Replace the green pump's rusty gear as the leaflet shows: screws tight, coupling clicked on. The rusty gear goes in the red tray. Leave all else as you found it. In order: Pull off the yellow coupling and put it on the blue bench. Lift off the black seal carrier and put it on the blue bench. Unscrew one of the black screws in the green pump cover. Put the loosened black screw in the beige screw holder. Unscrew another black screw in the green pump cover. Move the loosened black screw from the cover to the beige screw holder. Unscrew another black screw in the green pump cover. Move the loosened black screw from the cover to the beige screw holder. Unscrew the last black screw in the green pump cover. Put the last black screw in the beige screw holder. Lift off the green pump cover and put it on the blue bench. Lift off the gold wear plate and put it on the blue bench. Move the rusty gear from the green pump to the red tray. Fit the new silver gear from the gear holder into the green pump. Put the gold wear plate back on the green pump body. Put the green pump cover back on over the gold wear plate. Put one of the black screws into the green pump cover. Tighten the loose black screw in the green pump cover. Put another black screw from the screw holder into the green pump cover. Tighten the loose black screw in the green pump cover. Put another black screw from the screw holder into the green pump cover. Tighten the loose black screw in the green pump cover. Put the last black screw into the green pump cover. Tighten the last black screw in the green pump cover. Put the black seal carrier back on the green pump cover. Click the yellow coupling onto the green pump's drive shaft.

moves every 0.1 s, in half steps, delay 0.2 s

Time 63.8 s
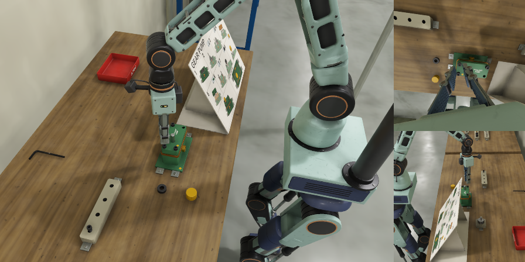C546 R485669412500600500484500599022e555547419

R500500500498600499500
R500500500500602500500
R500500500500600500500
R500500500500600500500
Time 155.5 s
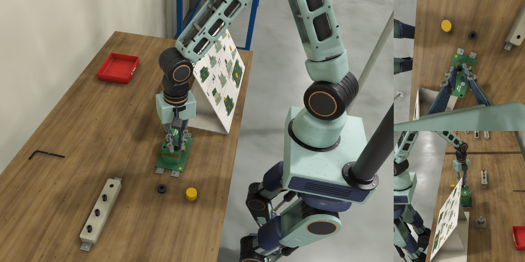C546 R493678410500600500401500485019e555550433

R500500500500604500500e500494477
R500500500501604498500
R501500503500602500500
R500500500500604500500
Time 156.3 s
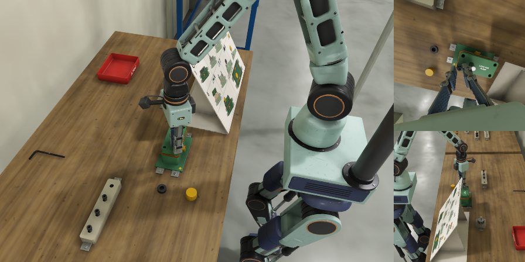C546 R493678410500600500488500599019e555547421

R500500500500604500500
R500500500500606500500
R502500501500604500500
R502500501500604500500
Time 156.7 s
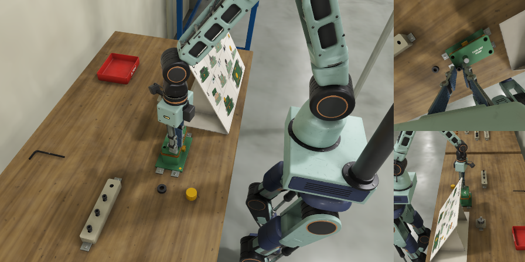C546 R493678410500600500562500578019e555547416

R500500500499602502500
R500500500499602502500
R500500500500604500500
R500500500500602500500e500500488
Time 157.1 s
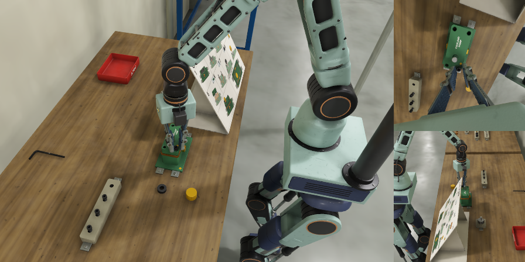C546 R493678410500600500600500500019e556546412

R500500500500602500500
R500500500500570500500
R500500500500528500500
hold
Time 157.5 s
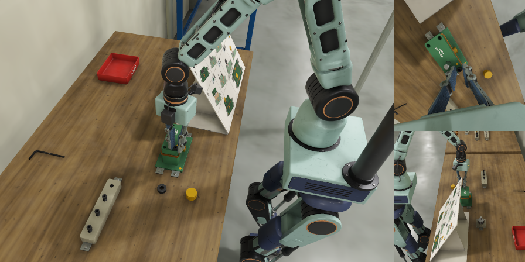C546 R493678411500600500579500439019e556546409

hold
R500500500500500500481
hold
hold
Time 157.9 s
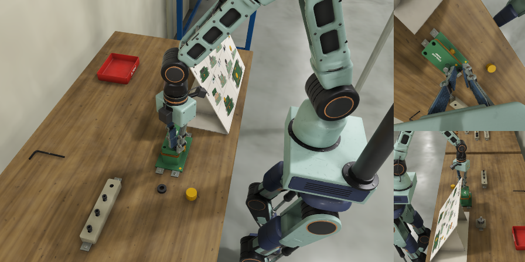C546 R493678410500600500575500434017e556546409

hold
hold
hold
R501500498500498500500
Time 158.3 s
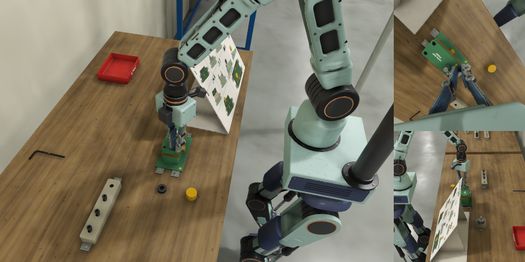C546 R493678411500600500575500434012e556546409

R501500498500468500500
R501500498500426500500
R501500498500402500500
R501500498500396500500
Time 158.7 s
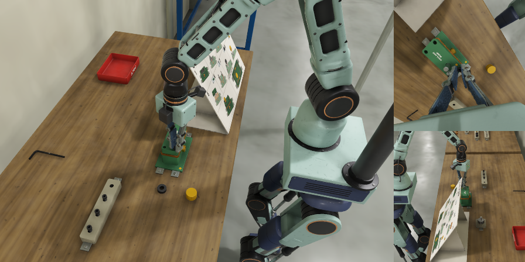C546 R493678411500600500586500449012e556546410

R502500497500396500500
R502500497500394500500
R504500498500394500500
R504500498501392498500
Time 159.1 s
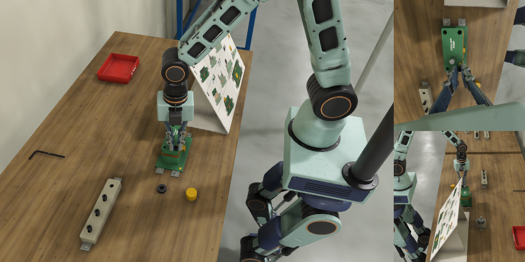C546 R493678411500600500597500524012e555546414

R504500498501394498500
R504498498500394500500
R505498499500394500500
R505498499501394498500
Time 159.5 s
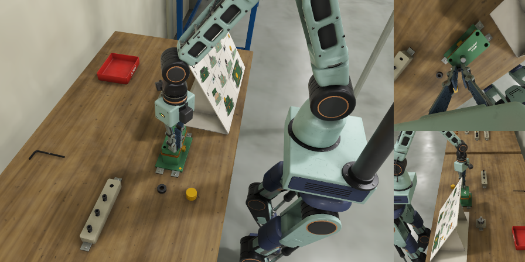C546 R493678411500600500551500586012e555547418

R505498499501396498500
R505498499501396498500e499504529
R504498500501396498500
R504498500501396498500
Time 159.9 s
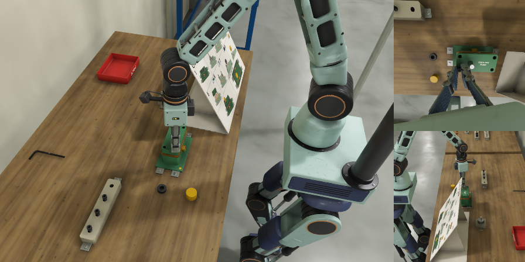C546 R493678410499600500464500593012e555547424

R504498500503392499500
R504498500503394499500
R503498502502394501500
R503498502500396500500
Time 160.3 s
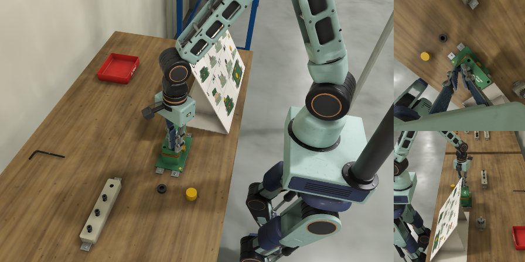C546 R493678410500600500408500539012e555549429

R503498502500394500500
R502498501502394501500
R502498501502394501500e496516542
R502498501500394500500
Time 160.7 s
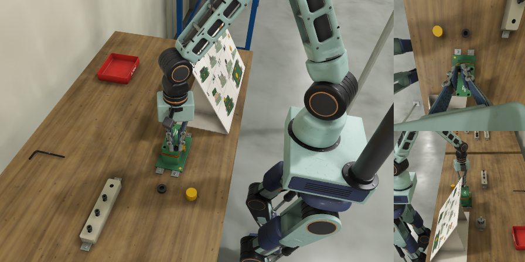C546 R493678410500600500404500472012e554551436

R499498502500396500500
R500498500500398500500
R500498500500428500500
R498498499500470500500
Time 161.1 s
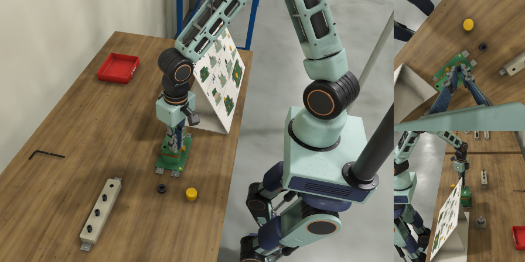C546 R494678410500600500463500407012e553555446

hold
hold
R498498499499502502510
R498498499499502502507
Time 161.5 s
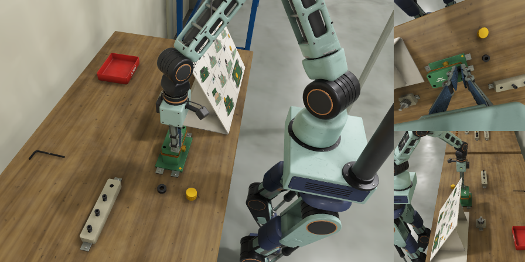C546 R494678411500600500475500403012e553556447

hold
hold
R502500501501514498500
R502500501501552498500
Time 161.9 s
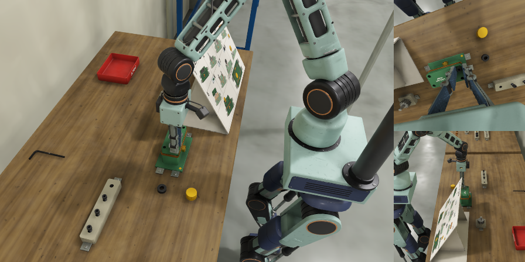C546 R493678410500600500475500403019e553556447

R500502500500588500500
R500500500500602500500
R502500501500604500500
R500500500499604502500
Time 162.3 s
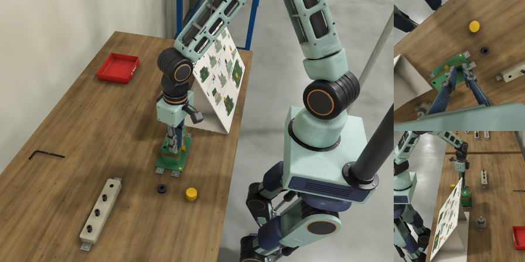C546 R493678411500600500427500432019e554552440

R500500500498604499500
R500500500498604499500
R500500500500604500500
R500500500500604500500
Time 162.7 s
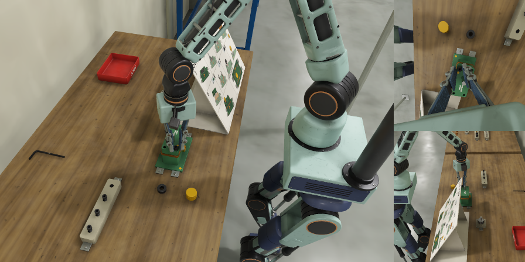C546 R493678411500600500400500505019e555549432

R500500500500604500500
R500500500500602500500
R500500500500604500500
R500500500498602499500e500498484
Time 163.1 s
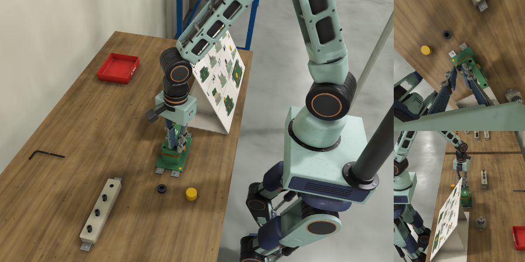C546 R493678411500600500427500568019e555547425

R500500500498602499500
R502500501500604500500
R500500500500602500500
R500500500500602500500
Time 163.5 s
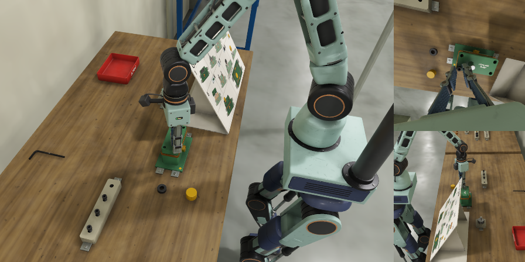C546 R493678411500600500497500600019e555547421

R500500500500604500500
R500500500500604500500
R500500500500604500500
R500500500500604500500
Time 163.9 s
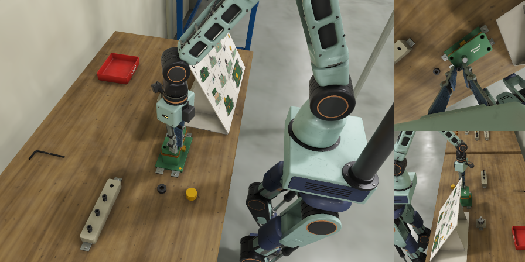C546 R493678410500600500576500565019e555546416

R500500500500604500500
R500500500499602502500
R502500501499602502500e502500489
R502500501500602500500
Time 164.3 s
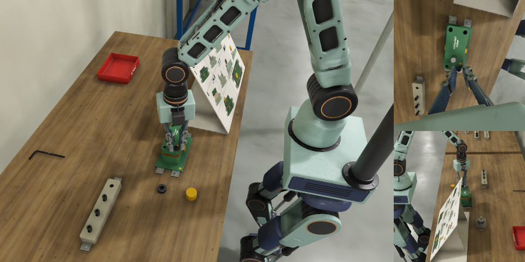C546 R493678410500600500600500491019e556546411

R500500500500590500500
R498500499500550500500
R500500500500516500500
hold
